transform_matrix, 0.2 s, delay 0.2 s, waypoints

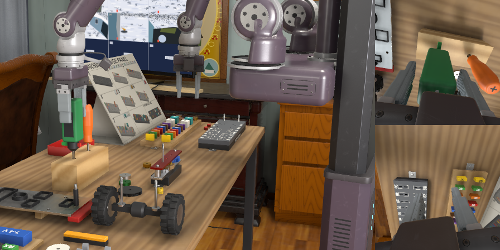R 394 -170 185, 0 0 -100, 91 41 0, 46. L 508 272 184, -1 0 -100, 17 -99 0, 69. Base. Camera -306 1345 461, 41 -89 -22, -91 -42 2
right matrix: -0.414 0.910 0.003 0.394 0.910 0.414 0.003 -0.170 0.002 0.004 -1.000 0.185; gripper: 0.046
left matrix: 0.985 0.171 -0.008 0.508 0.171 -0.985 0.000 0.272 -0.008 -0.002 -1.000 0.184; gripper: 0.069
base: 0.000 0.000 0.000

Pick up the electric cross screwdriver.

right matrix: -0.420 0.908 0.001 0.395 0.908 0.420 0.007 -0.169 0.006 0.004 -1.000 0.185
left matrix: 0.985 0.171 -0.008 0.508 0.171 -0.985 0.000 0.272 -0.008 -0.002 -1.000 0.185; gripper: 0.008
